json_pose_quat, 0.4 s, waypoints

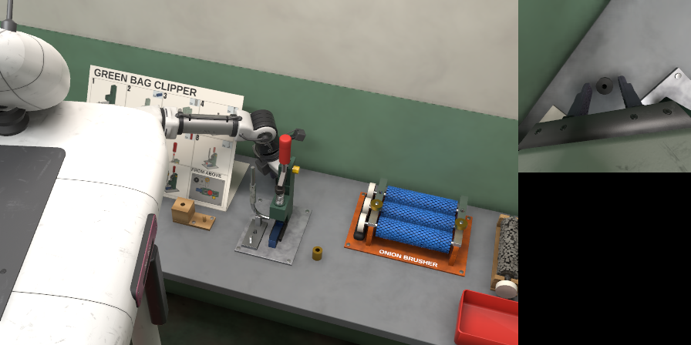R 768 -373 20, 19 -22 -96, -77 -64 0, 49. Base. Camera -556 -386 1291, 73 4 -69, 6 -100 1
{"arm": {"position": [0.768, -0.373, 0.020], "rotation": [0.060, 0.896, -0.419, 0.133], "gripper": 0.049}, "base": [0.000, 0.000, 0.000]}

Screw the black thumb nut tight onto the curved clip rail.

{"arm": {"position": [0.767, -0.373, 0.019], "gripper": 0.009}}
